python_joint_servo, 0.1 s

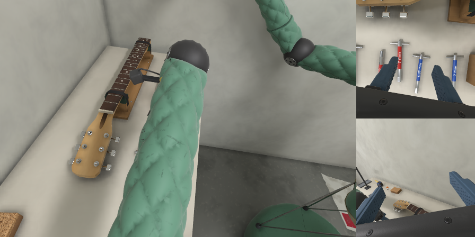R joints 75 2 -31 77 -85 62 -28, 878 210 460, 5 100 -7, 100 -6 -1, 110. L joints 81 79 -70 126 76 -99 -99, 626 482 114, 25 21 -94, 60 -80 -2, 58. Torso joints 483. Camera 323 673 527, 50 -45 -74, -61 -79 8
right.servo_j([1.316, 0.042, -0.547, 1.351, -1.485, 1.081, -0.485])
right.gripper.move(0.110)
left.servo_j([1.416, 1.388, -1.215, 2.206, 1.322, -1.722, -1.732])
left.gripper.move(0.058)
torso.move(0.483)

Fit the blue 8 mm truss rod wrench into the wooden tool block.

right.servo_j([1.316, 0.041, -0.547, 1.350, -1.485, 1.081, -0.486])
left.servo_j([1.389, 1.506, -1.211, 2.284, 1.264, -1.675, -1.720])
